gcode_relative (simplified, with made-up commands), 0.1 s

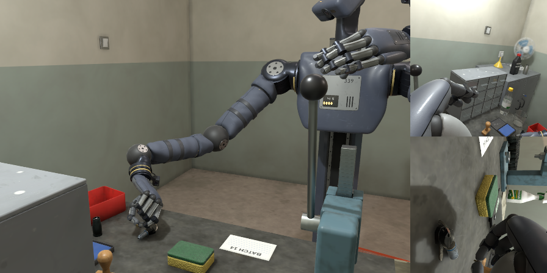R 697 -422 42, 72 -8 -69, 12 99 0, 0, tips 18 36 106, 19 55 108, 7 45 63, -10 43 56, -22 42 52. L 607 22 451, -11 -81 -57, -90 33 -29, 96, tips 15 12 123, 21 -106 124, 4 -106 125, -13 -107 122, -28 -104 102. Camera 1345 93 473, -88 -43 -23, -44 90 -1

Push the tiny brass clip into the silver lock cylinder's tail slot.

G4 P0
